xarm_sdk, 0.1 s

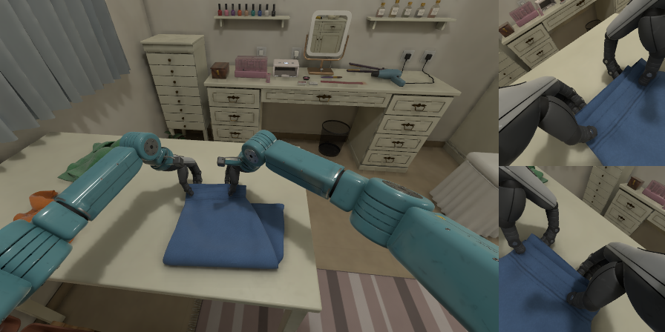R 639 14 818, -20 29 -94, 98 12 -17, 31, tips 15 24 124, 21 71 125, 4 70 125. L 651 129 817, -25 -20 -95, -93 31 18, 31, tips 15 -24 125, 21 -70 126, 4 -70 126. Base. Head -5 41. Camera 179 -7 1306, 75 -7 -65, -9 -100 0
right.set_servo_cartesian([639.5, 14.4, 818.0, -169.8, -17.7, 94.0])
right.set_gripper_position(278)
right.move_thumb(14.9, 24.0, 124.4)
right.move_index(21.1, 70.6, 125.3)
right.move_middle(3.9, 70.2, 125.4)
left.set_servo_cartesian([650.8, 128.5, 817.4, 169.1, -15.5, -105.6])
left.set_gripper_position(271)
left.move_thumb(14.9, -24.2, 124.5)
left.move_index(21.1, -69.6, 125.6)
left.move_middle(3.8, -70.0, 125.7)
base.move(0.0, 0.0, 0.0)
head.move(-5.1, 40.9)

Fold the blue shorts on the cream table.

right.set_servo_cartesian([642.5, 14.2, 819.0, -169.8, -17.7, 94.0])
right.set_gripper_position(354)
right.move_thumb(14.9, 17.0, 124.4)
right.move_index(21.2, 76.5, 125.3)
right.move_middle(3.9, 76.2, 125.5)
left.set_servo_cartesian([653.8, 128.2, 817.4, 169.2, -15.5, -105.6])
left.set_gripper_position(347)
left.move_thumb(14.9, -17.2, 124.5)
left.move_index(21.1, -75.6, 125.6)
left.move_middle(3.8, -76.0, 125.7)
base.move(-0.1, 0.0, 0.0)
